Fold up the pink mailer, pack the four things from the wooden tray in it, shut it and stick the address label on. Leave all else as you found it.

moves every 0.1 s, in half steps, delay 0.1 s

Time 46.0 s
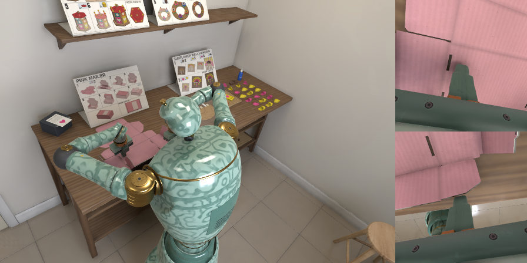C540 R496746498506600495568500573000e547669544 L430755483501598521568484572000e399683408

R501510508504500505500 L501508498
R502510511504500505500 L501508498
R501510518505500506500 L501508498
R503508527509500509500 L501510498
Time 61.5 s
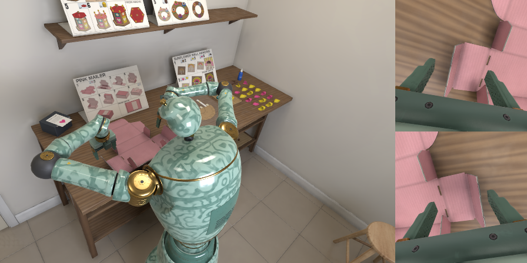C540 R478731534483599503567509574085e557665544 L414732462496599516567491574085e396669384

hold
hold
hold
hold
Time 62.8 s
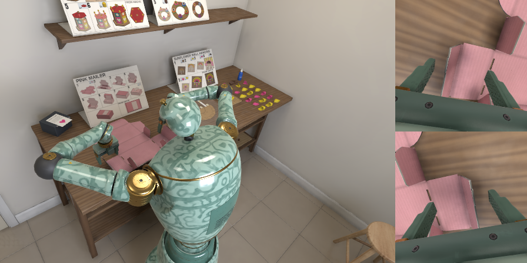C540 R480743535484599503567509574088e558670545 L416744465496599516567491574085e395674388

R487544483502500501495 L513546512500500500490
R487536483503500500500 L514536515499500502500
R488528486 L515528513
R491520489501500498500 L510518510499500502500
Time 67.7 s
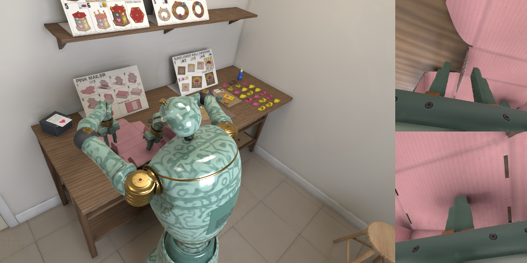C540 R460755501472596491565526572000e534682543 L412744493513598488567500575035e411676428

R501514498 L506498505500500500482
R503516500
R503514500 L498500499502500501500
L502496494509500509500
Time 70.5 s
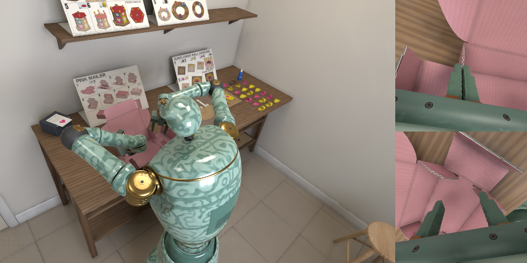C540 R473729513487599506599513496059e544664543 L427740481447571547567500575002e406665417

R517508490492570497514
R517510487492568497500
R514508488494560498512
R508506493497536498500
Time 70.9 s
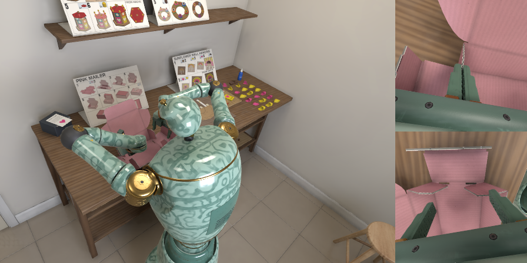C540 R477730511493600506584509447090e543667543 L427740481448571547567500575002e406665417

R502502497498512499500
R500500500
hold
hold
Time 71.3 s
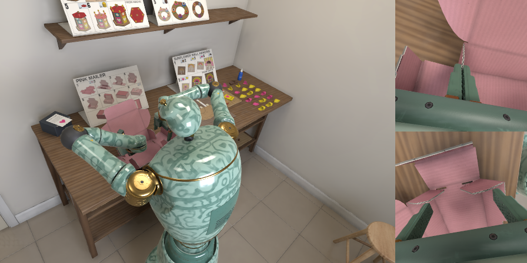C540 R478731510494600505574508433102e543668544 L427740481448571547567500575002e406665417

hold
R504514498505498506500
R508528496511496513504
R499526502511498513500
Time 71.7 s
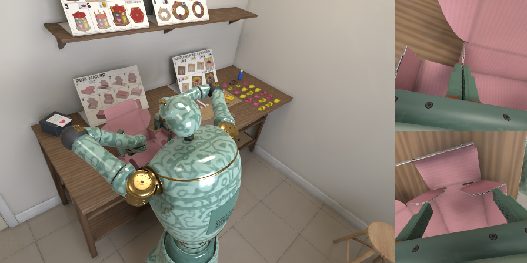C540 R478733510491599508575512434105e544668544 L427740481448571547567500574002e406665417

R487514511507500508500
R477506518505500504500
R475506521503500502500
R472512524502500504500
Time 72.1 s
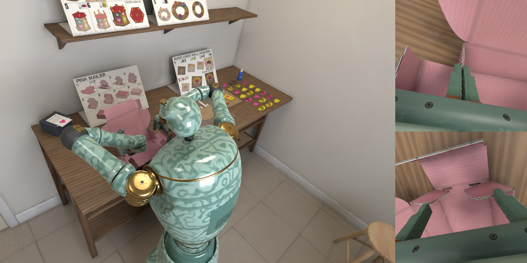C540 R475735513486598512574519436106e544670544 L427740481448571547567500574002e406665417

R475516524502500504503
R480518520502500501503
R485522514500500497496
R492522507495500494500
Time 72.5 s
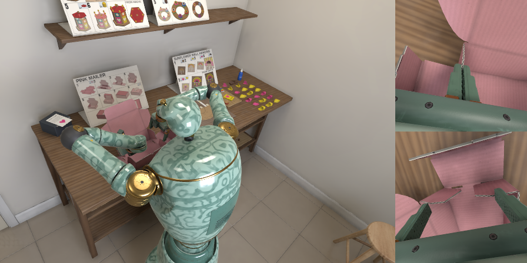C540 R470736517486598512574518436103e541671544 L427740481448571547567500574002e406665417

R498518503491500491500
R502516501495500494500
L501510498496500495514
hold
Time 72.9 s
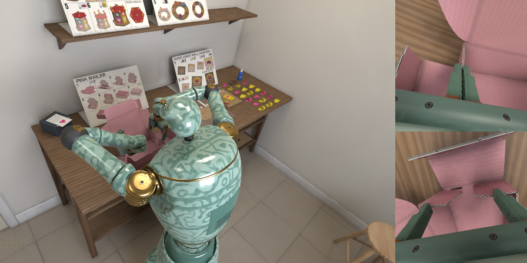C540 R469738518492599507575510435103e539672544 L427740481448571547567500574002e406665417

R503510500502500501503
R503508500502500501503
R504508498502500501497 L502496497
R505510496500500500500 L508476489496502495500
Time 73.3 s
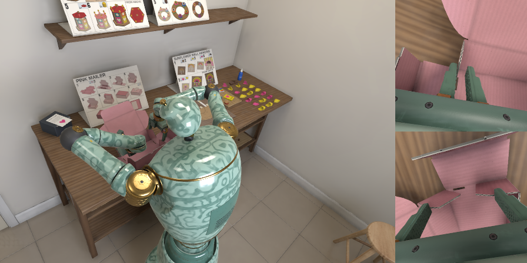C540 R469738518491599507575512435107e539672544 L428741480449573546567500575016e405666416

R506512495500500497489 L515454479493502490500
R510514493498500496500 L512446474489500487500
R511516491495500494490 L504452474488500486504
R515520489491500491500 L494464471486500485500
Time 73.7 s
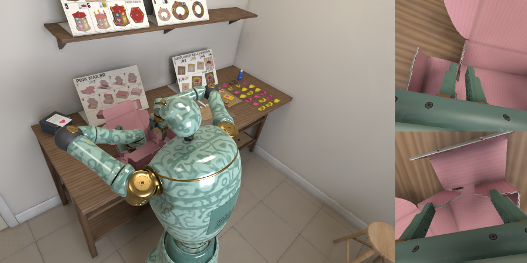C540 R470738517491599507575511435085e539672544 L430732476455579542567499574016e404661411

R514522491489500487487 L484474468486500482517
R514524491489500487500 L483480465486500475500
R509524494491500489495 L488484462489500465517
R508526496493500490500 L492488457495500456500
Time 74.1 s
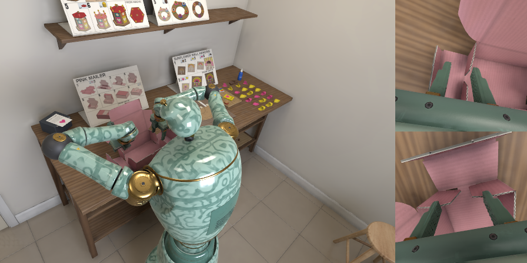C540 R472738515496600503575505434066e539672544 L427726468469589534567495574048e400659398

L491496454503500452522
L484520464515500456500
L478546476523500465512
L489564495521500478500
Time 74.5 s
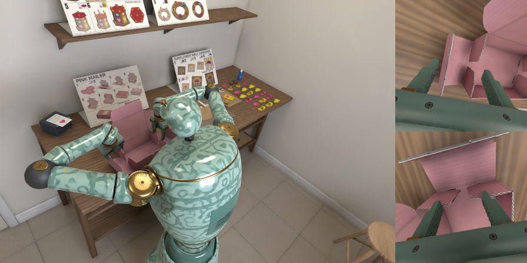C540 R472738515497600502575504434065e539672544 L425728459499592540562469573085e396669375

L506566509515500486500
L509542511
hold
hold
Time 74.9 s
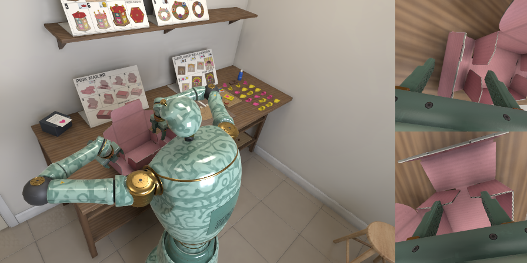C540 R472738515497600502575504434065e539672544 L425739460507588548558458569085e396680367

hold
L498502503
hold
L500510503
R506526499 L503526502
R507528498495500494493 L505538504500500500495
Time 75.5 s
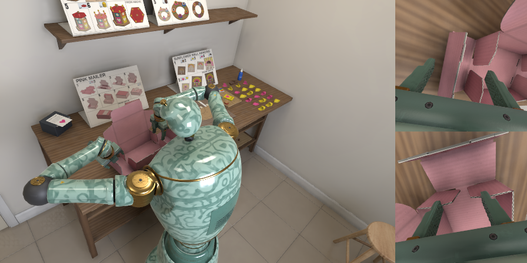C540 R472738515497600502575504434065e539672544 L426740460507588548559458569085e396680367

L506540505
R507528498496500492493 L508540506500500500495
R507528498 L511538508
R507526498496500495492 L512522514500500500494
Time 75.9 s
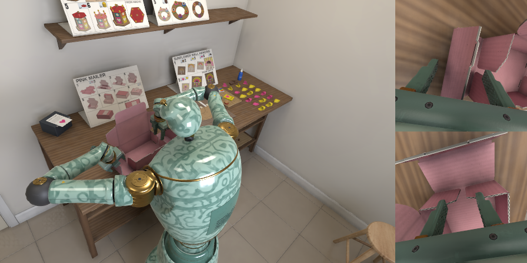C540 R473739515498600502575503434049e539673544 L427749461507588548559458569075e395684369

L516496519
L517476520
L516468519
L516468522
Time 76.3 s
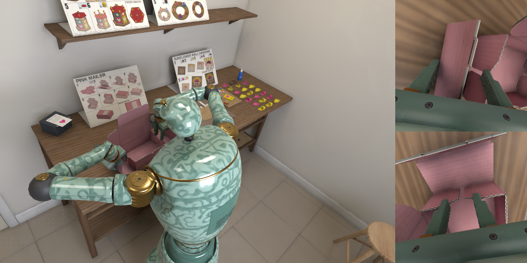C540 R473740514499600501575502434039e539673544 L430747464506588548559458569070e395685374

R503520500 L518470523
L520472527501500498505
L522476528
L523478529
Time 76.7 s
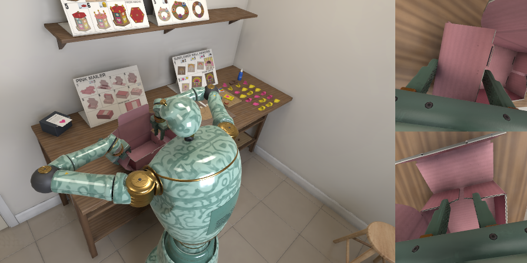C540 R473740514499600501575501434039e539673544 L434741469507588548558458569075e394682380

L525478530505500496500
L523476529517498490510
L521470525533496482500
L514474518537496480509
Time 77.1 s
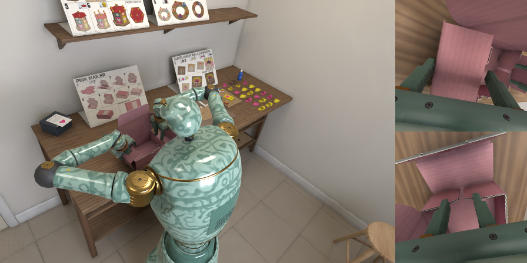C540 R473740514499600501575501434039e539673544 L440735475510583555556449566086e394681385

L509484511527496483500e502524464
L502496507517498490494e502516477
L497504500508498499500
L492512494505496504479
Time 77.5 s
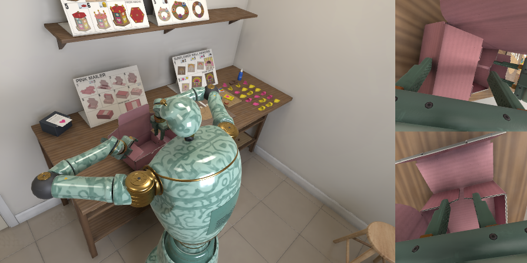C540 R473740514499600501575501434039e539673544 L441733477516570569548433557089e394687377

L490514493502494507500
L492516494495494514484
L494516501485494524500
L498518506475494534496
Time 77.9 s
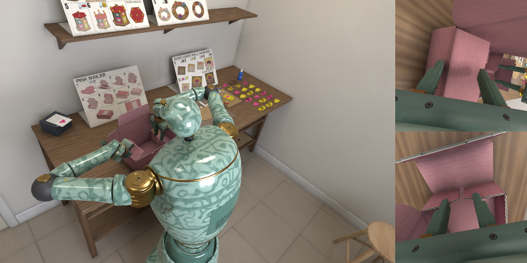C540 R473740514499600501575501434039e539673544 L439735475507572569551438559058e395689376

L500520507469492542500
L497524508469492546497
L494532505467494548500
L489534502469494542494
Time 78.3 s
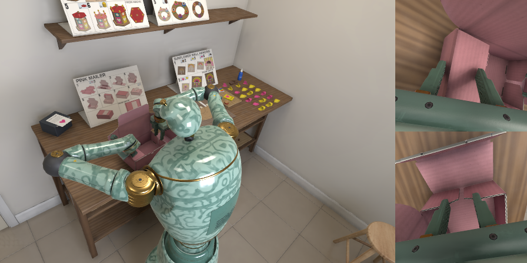C540 R473740514499600501575501434039e538673544 L439740476480583552563470572051e396680397

L488532499476496532500
L490530497482498521490
L489528495485498514500
L489522495491500509492
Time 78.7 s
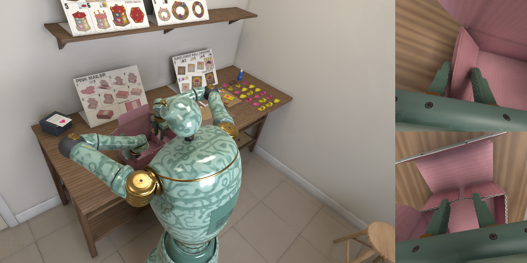C540 R473740514499600501575501434039e538673544 L437746475461584538565495576036e402674414

L490518493495500504500
L490518493496500502490
L492518494
L494516495497498500490
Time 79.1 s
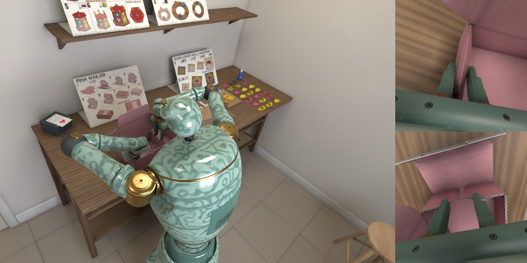C540 R473740514499600501575501434039e539673544 L436749474459583537565499576019e403674416

L494514495
L496512499498500499493
L496512499498500499494
L497510500498500499495
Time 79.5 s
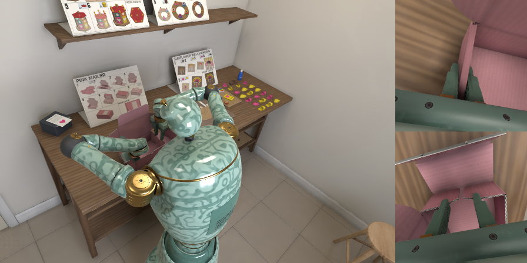C540 R473740514499600501575502434039e538673544 L435750474459583536565499576010e403675416

L497510500497500500495
L499510502498500499495
hold
hold
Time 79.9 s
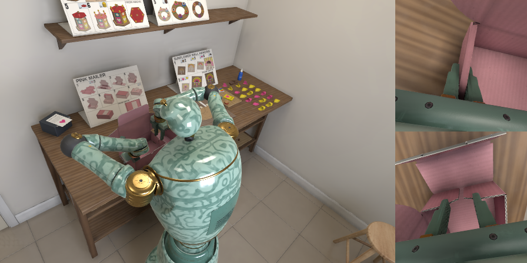C540 R473740514499600501575501434039e538673544 L435750474458583536565500576009e403675416

L499510502500500497507
L499514502
L499518502
L499522502
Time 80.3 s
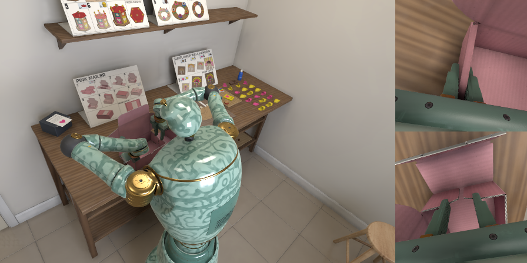C540 R473740514499600501575502434039e538673544 L435751474458583536565500576009e403675416

L499522502
L499520502500500497507
L499520502
L499520502
